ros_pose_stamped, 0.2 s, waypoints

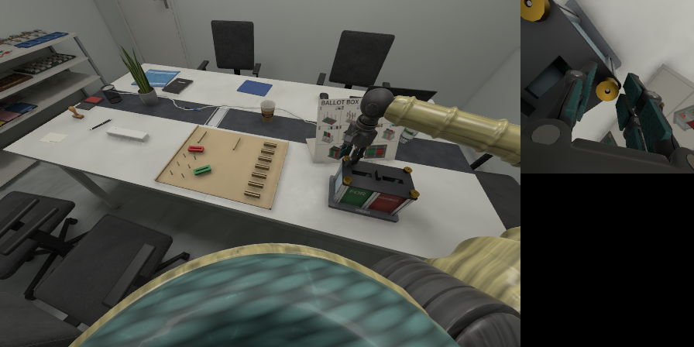R 533 -490 173, 0 0 -100, 100 8 0, 37. Base. Head -15 51. Camera 124 -21 709, 61 -16 -78, -26 -97 0
pose: {position: {x: 0.5326, y: -0.4895, z: 0.1730}, orientation: {x: -0.679, y: -0.734, z: -0.002, w: 0.000}}
gripper: {position: 0.0375}
base: {forward: 0.0000, left: 0.0000, turn_left: 0.000}
head: {pan: -0.260, tilt: 0.890}

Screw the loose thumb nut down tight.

pose: {position: {x: 0.5330, y: -0.4899, z: 0.1728}, orientation: {x: -0.501, y: -0.865, z: 0.002, w: -0.001}}
head: {pan: -0.259, tilt: 0.890}
